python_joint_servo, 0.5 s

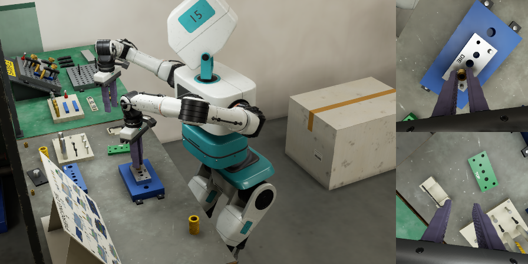R joints 114 66 -82 117 -66 112 -67, 349 -300 1018, 0 0 -100, 84 55 0, 40. L joints 120 13 -108 99 118 -78 21, 394 11 926, 0 2 -100, 84 55 1, 17. Torso joints 271. Base. Camera 1066 1481 1994, -47 -73 -51, -84 55 -2
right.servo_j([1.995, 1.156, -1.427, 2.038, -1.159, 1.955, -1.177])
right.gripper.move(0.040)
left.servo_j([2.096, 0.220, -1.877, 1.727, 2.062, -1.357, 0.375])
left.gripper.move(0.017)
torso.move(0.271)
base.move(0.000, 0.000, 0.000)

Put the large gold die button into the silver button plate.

right.servo_j([1.994, 1.156, -1.428, 2.037, -1.159, 1.955, -1.178])
left.servo_j([2.090, 0.217, -1.879, 1.725, 2.056, -1.353, 0.377])
left.gripper.move(0.000)
